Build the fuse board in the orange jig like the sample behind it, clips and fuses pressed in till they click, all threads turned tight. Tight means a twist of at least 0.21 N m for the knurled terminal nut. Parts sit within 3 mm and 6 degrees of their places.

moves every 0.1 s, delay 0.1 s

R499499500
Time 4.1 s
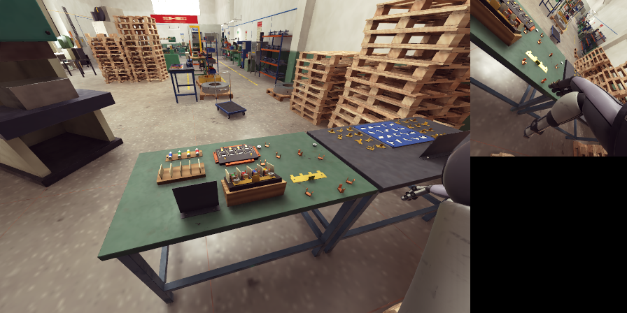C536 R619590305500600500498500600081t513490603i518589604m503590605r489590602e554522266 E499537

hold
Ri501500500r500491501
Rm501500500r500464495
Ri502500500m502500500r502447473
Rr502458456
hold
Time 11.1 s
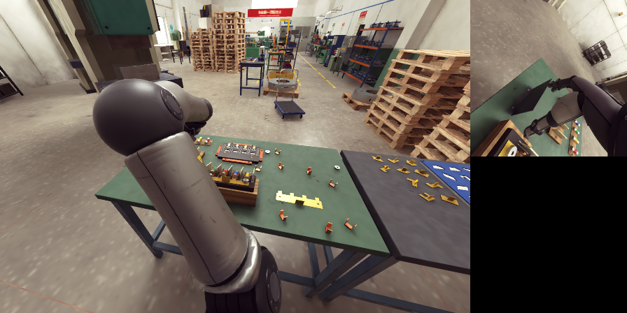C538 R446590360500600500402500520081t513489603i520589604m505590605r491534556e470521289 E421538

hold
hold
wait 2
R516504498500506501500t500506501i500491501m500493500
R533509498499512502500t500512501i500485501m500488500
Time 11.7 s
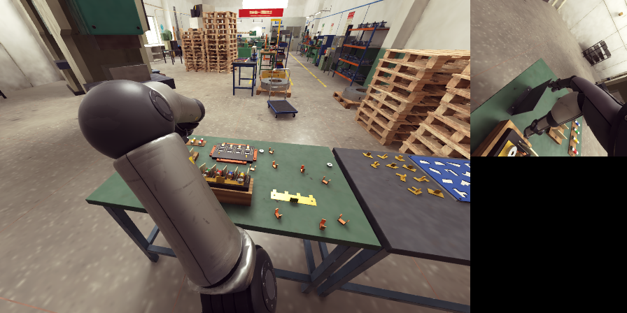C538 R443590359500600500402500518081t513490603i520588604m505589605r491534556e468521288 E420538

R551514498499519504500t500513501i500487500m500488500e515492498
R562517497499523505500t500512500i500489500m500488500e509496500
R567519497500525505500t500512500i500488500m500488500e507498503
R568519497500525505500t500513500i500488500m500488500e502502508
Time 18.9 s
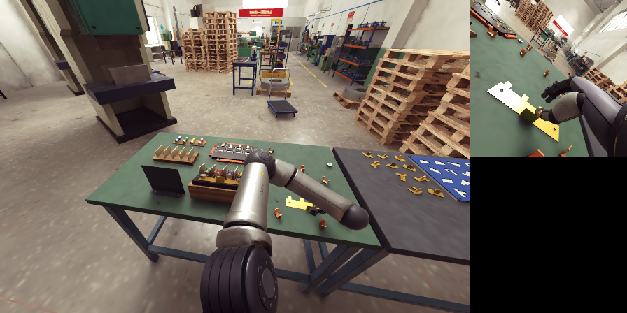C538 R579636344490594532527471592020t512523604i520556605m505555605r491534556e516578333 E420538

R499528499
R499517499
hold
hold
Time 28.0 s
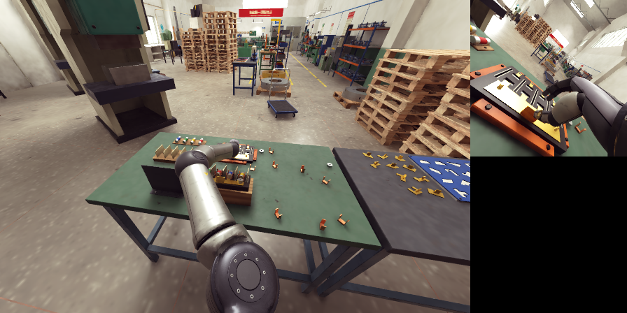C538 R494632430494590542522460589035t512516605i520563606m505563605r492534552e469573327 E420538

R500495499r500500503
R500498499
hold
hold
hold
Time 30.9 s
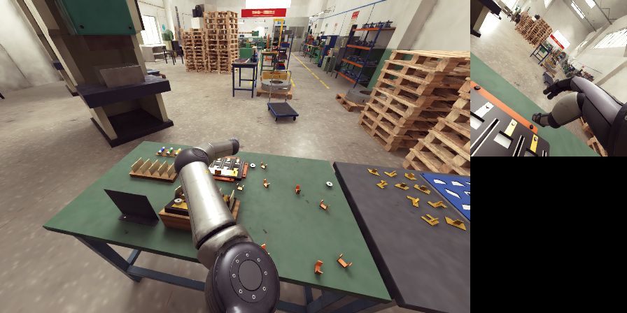C538 R494630430494591542521460589040t512513604i520566606m505565605r491534555e469571327 E420538

hold
R514496493494496499500
R530495488488491497500
R548494482482486496500
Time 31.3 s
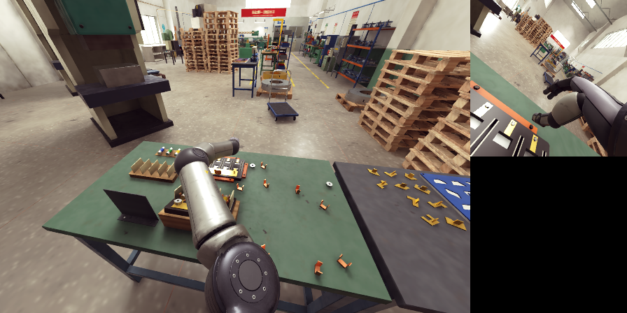C538 R494630430494591541521461590040t512513604i520566606m505565605r491534555e470570327 E420538

R557495477478483494500
R561496474475483493500
R559498474475484491500
R546507479481488492500
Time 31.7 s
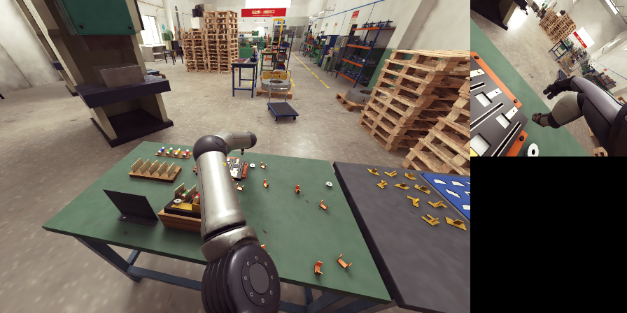C538 R511628423494598519502481598041t512513604i520566606m505565605r491534555e483563330 E420538

R529516486488493495500
R513516493
R504509497498499499500
hold
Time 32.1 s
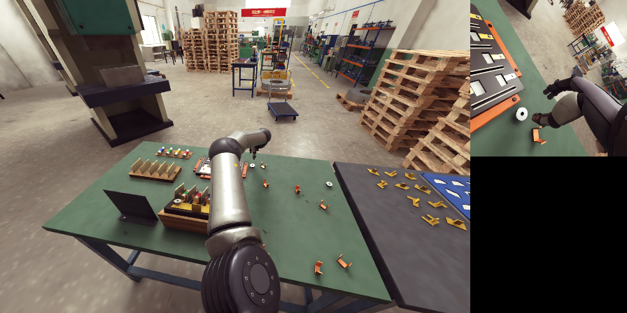C538 R523632417499600501491499600041t512513604i520566606m505565605r491534555e491567333 E420538

hold
hold
R499510493e496504500
R499522489
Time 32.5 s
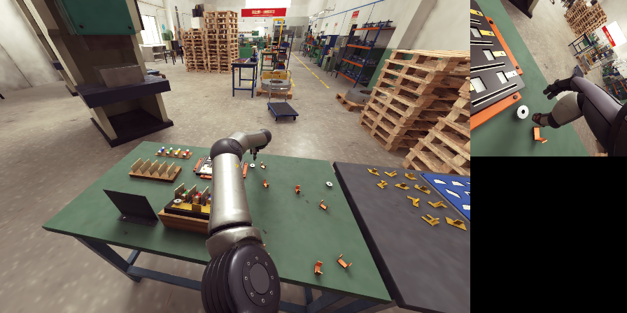C538 R524633417500600500491500600041t512513604i520566606m505565605r491534555e492567333 E420538

R499532488
R499535491
R499532494
R500526497
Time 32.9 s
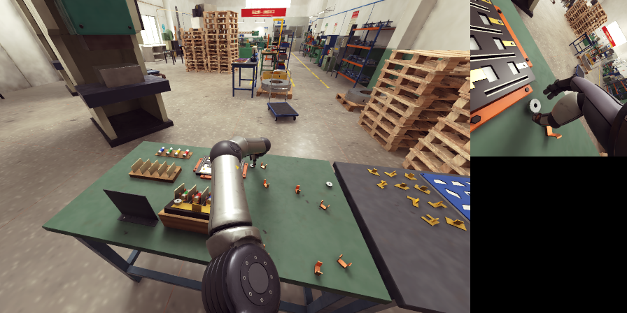C538 R523643414500600500491500600041t512513604i520566606m505565605r491534555e491569333 E420538

R500516498
hold
hold
hold
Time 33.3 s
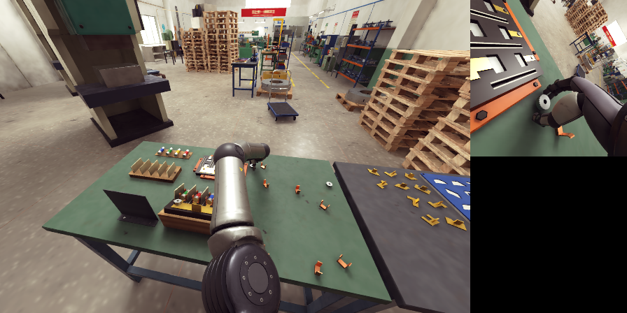C538 R523649414500600500491500600041t512513604i520566606m505565605r491534555e494571334 E420538

hold
Rt501506500i500494500m500495500
hold
Ri500493500m500495500
Rt500504500i500493500m500494500
Rt500504500i500493500m500494500
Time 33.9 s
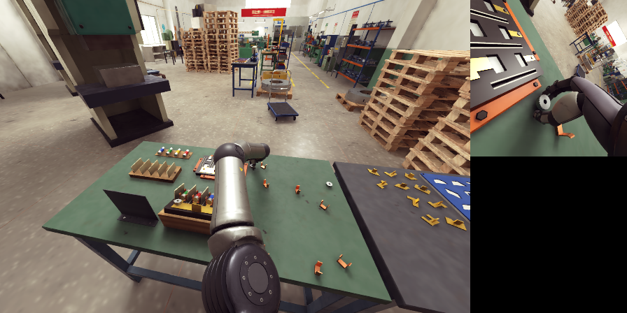C538 R523649414500600500491500600030t513518604i520560606m505561605r491534555e494571334 E420538

Rt500504500i500492499m500494500
Rt500499500i500497499m500494500
Rt500501499i499497499m500499499
Rt500507499i499496499m500499499
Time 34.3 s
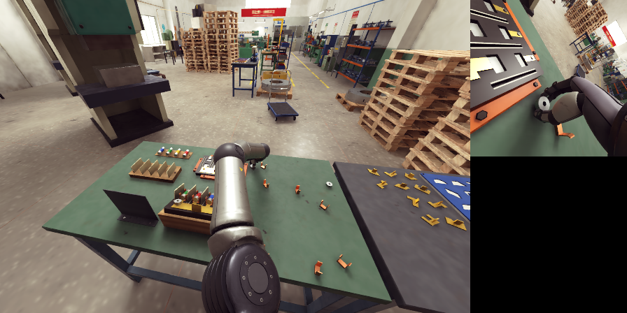C538 R523649414500600500491500600023t513519605i521554606m505554606r491534555e494571334 E420538

Rt501513498i499495499m500498499r500500498
Rt501511498m500497499
Ri499494498r500500497
Rt501508498m500496498
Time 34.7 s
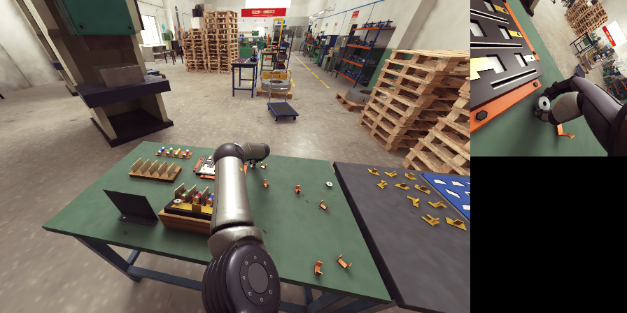C538 R523649414500600500491500600022t512520605i520555606m505555606r491534554e494571334 E420538

Rr500500498
hold
Rt501509498r500500498
hold
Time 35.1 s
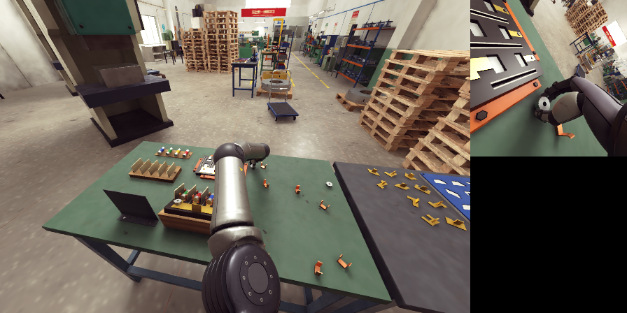C538 R523649414500600500491500600022t512520604i520554605m506554605r492534551e494571334 E420538

Ri499495499r500500498
hold
hold
Rr500501498
hold
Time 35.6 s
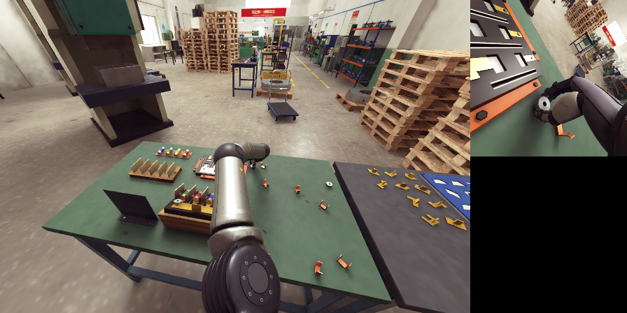C538 R523649414500600500491500600022t512520604i520554606m506554605r492534549e494571334 E420538

hold
R499487498
R499475498t502509498r500501500
R499468498
R500469498
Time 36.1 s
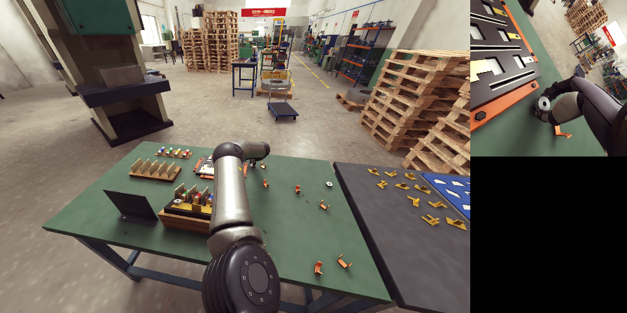C538 R523646413500600500491500600022t512520604i520554606m506554605r491535547e492570333 E420538

R500479499t501510498i499494498
Rt501511498i499493498
R500496499t501513497m499496499r500501499
hold
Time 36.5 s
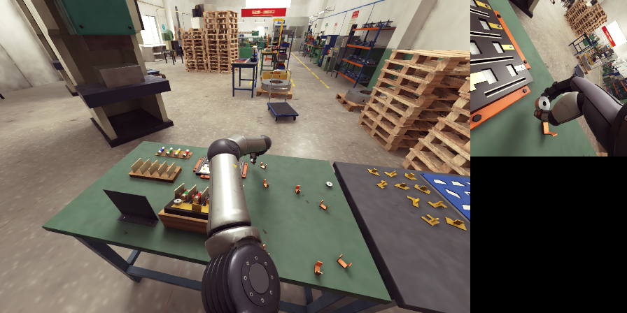C538 R524638414500600500491500600021t513520604i520554606m506554605r491536547e490567333 E420538

Rt501512497
Ri499492498
B503499500
B513497499
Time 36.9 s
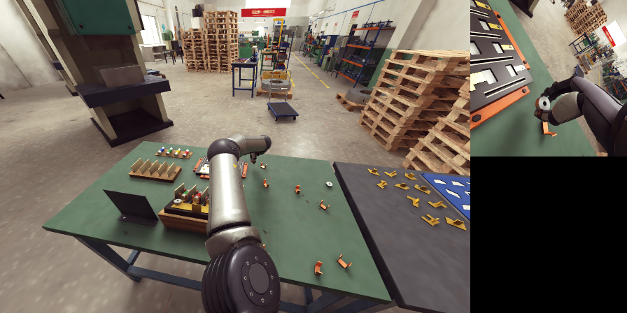C538 R524638413500600500491500600021t513521604i520554606m505554605r491537547e490567333 E420538

B527493499
B541488499
B551485499
B558483498
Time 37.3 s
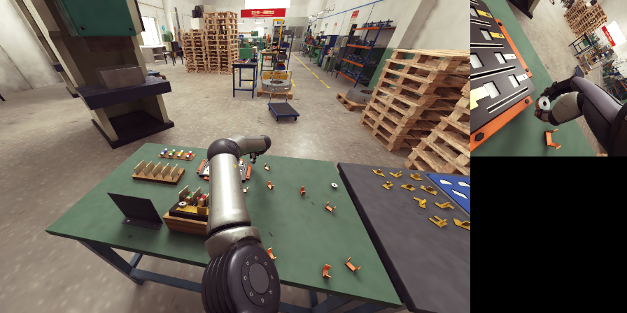C538 R523638414499600501491499600021t513521604i521554606m505554605r491537547e488567333 E420538

B561482498
B560482498
B556484498
B548486498
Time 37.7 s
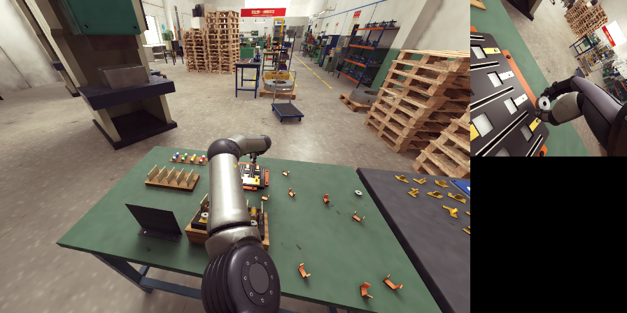C538 R524638414500600500491500600021t513521604i521554606m505554605r491537547e490567333 E420538

B536489499
B523493500
hold
hold
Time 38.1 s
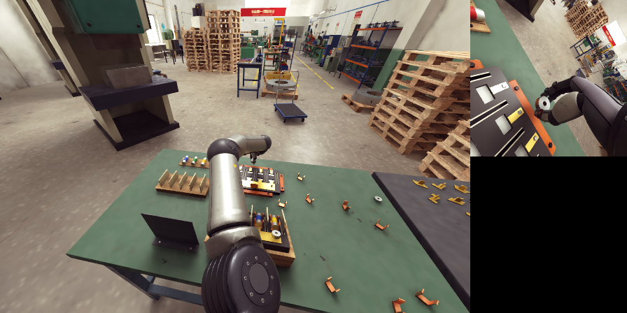C538 R524638413500600500491500600021t513521604i521554606m505554605r491537547e491567332 E420538

hold
hold
hold
hold
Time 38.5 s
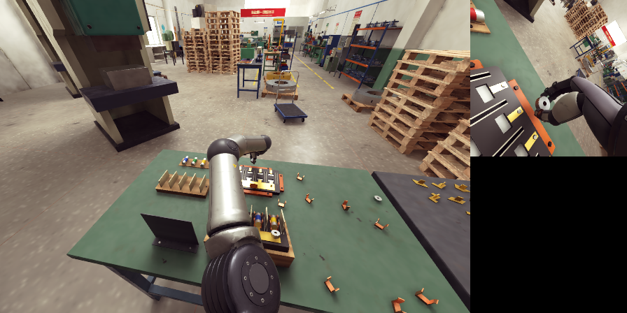C538 R523638414500600500491499600021t513521604i521554606m505554605r491537547e489567333 E420538

hold
hold
R495498492500490500500
R490498486500479500500
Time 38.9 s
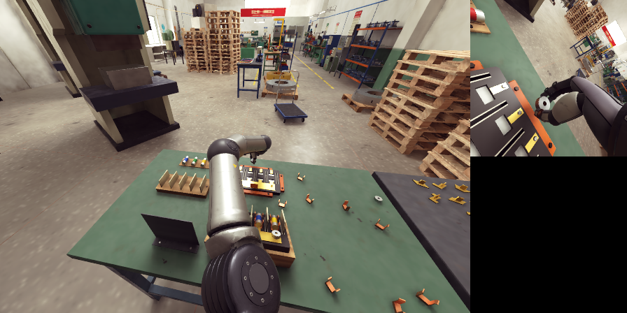C538 R524638413500600500491500600021t513521604i521554606m505554605r491537547e490567333 E420538

R485497478500467500500
R483496474500461501500
R481496472500457501500
R481497471500456501500
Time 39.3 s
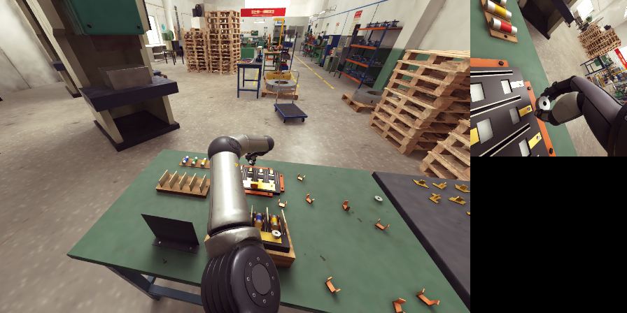C538 R520638408500600500462500592021t513521604i521554606m505554605r491537547e491565332 E420538

R481497471499456501500t500512497
R481497471499456500500
R481497471499456500500
R481497471499456500500
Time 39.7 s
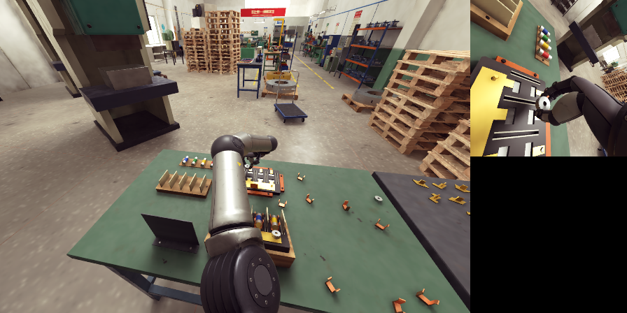C538 R513637399499600499422500562021t512521604i521554606m505554605r491537547e493564332 E420538

R480497471499456500500
R480497472499456500500e497505501
R480496472499456500500e494505501
R481497472499457500500
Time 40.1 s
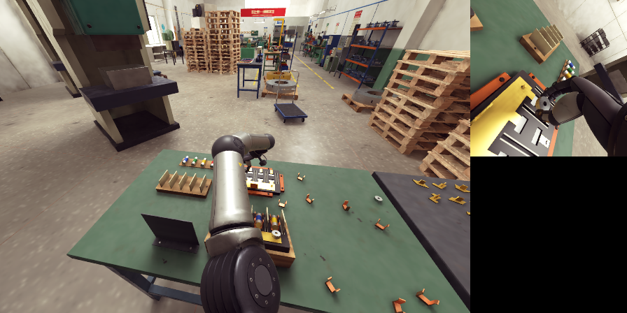C538 R507636390500600498401500516021t511521604i521554606m505554605r491537547e493565332 E420538

R484503477499465500500
R488508482499474500500
R493508490500485500500t503511497m501495498
hold
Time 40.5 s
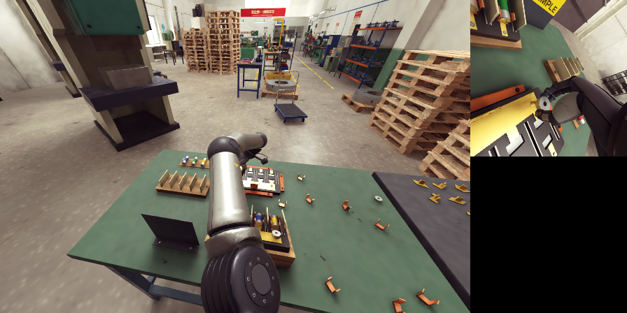C538 R502637382501600498403500474021t511521604i521554606m505554605r491537547e490566332 E420538

R499501498
hold
hold
hold
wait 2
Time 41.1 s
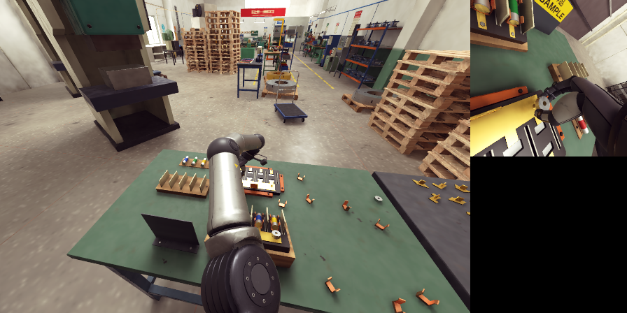C538 R501639381501600498405500468021t513520604i521554606m506554605r491537547e490566332 E420538

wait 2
R500501498500500501500
R500504498500501503500
R500505498
R500505499
R500505499
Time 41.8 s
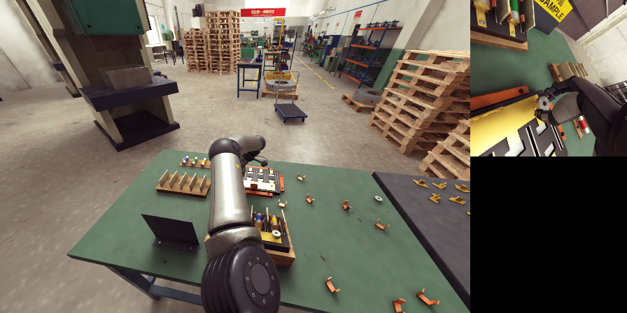C538 R501640381499600498405498469021t513520604i521554606m506554605r491537547e491567333 E420538

R500505499
R500504499
hold
hold
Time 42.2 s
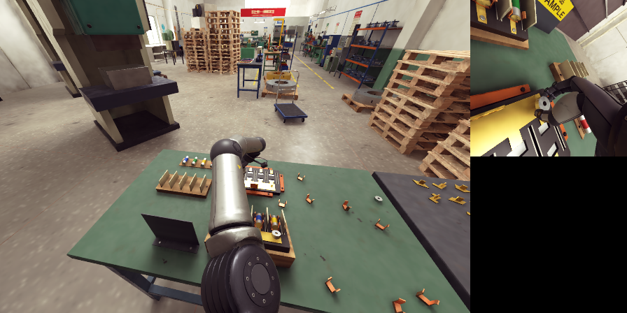C538 R501642381498600498405498469021t513520604i521554606m506554605r491537547e492568333 E420538

R500499498
hold
Rt502511498m499496499
R500499498501511500500t502514497i498491497m499495498
R500498498501532499500t502512497
R500498498501552499500t502510498i498492498m500496499e477477491
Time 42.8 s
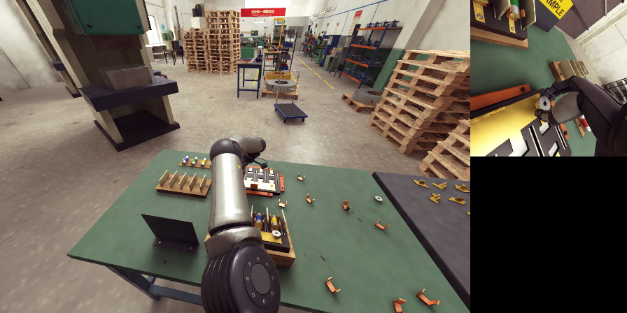C538 R501642381498600498403498474021t512521604i520554606m505554605r491537547e492567333 E420538

R501497498501564499500t503510498
R501497498501568499500t503512498
R502497498500569499500t504514497i499491497m500494498
R501497498500569499500t504515496m500493497e466475479
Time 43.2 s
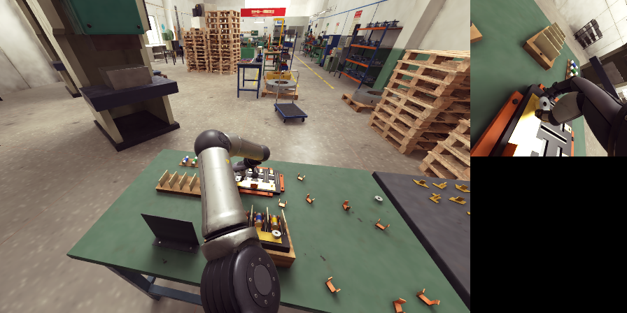C538 R501642381499600500410499543021t512521604i520554606m505555606r491537547e483558329 E420538

R501498498499568499500i498490497
R500498497500568499500
R500498497500568500500
R500498497500569500500
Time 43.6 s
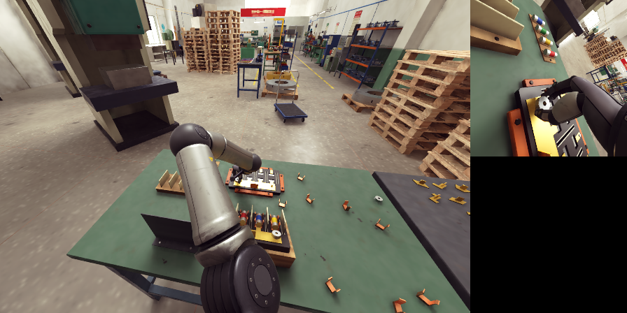C538 R501642381500600500467500594021t513521604i520555606m505554605r491537547e472550322 E420538

R499498497500569500500
R499498498500569500500
R499497499500568499500t502513496e524477499
R498497499500568500500
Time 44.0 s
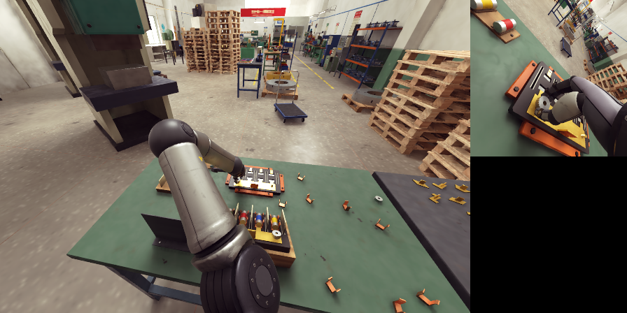C538 R502642380500600500544500590020t513522604i520555606m505554605r491537547e466545315 E420538

R498498499500568500500e531499516
R497498498499568500500e533510522
R497498499499568500500e537520527
R497498500500568500500e540529530
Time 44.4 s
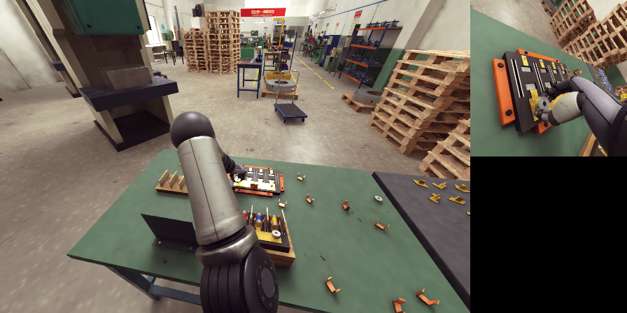C538 R502642380500600500594500533021t513521604i520554606m505554605r491537547e476542319 E420538

R497498500500569500500e540538530
R498497500500569500500e540545528
R499498501500569500500e539551523
R499497501500557500500
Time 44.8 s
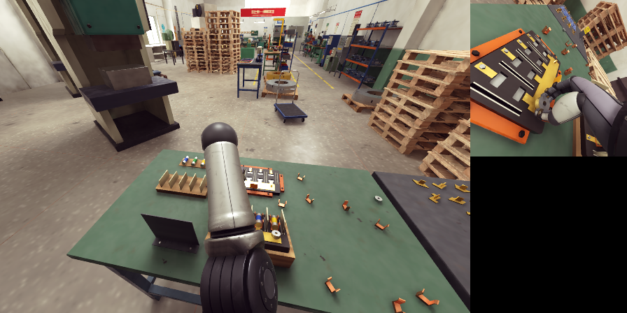C538 R501642380500600500590500456021t513521604i520555606m505554605r491537547e488553328 E420538

R500497500500536500500t501513497
hold
hold
hold
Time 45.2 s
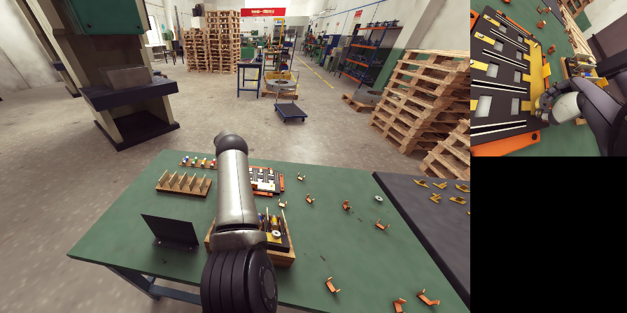C538 R501642380500600499565499424021t512521604i520555606m505554605r491537547e496564332 E420538

hold
Rt501507499i499494499m500497499
Rt501500500i500500501m500499500
R500496500t500499500i500502500m500501500
R500497500501496500500t500497499i500502499m500502499
R500498500501479500500t500496500i500503499m500503499
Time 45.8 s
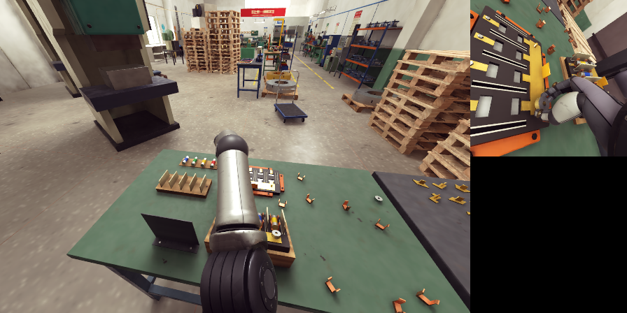C538 R501641381500600500565500424024t513520604i520557607m505556606r491537547e496564333 E420538

R500500499501458500500t500494500i499509499m500507499r500499502
R500500499500443500500t500497500i500507499m500507499r500498505
R499500498500436500500t500499500i500504499m500505500r500498505
R500499498500434500500i501500500m500501500r500498505e485458479
